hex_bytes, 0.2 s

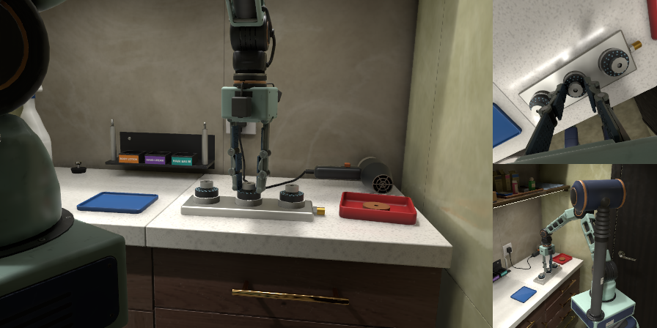R 9 182 780, 1 100 0, 92 -1 -39, 38. Base. Camera 1107, 0 19 98, 100 -2 0

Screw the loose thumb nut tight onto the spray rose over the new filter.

7FC7F780280F8042BEBA0800800800
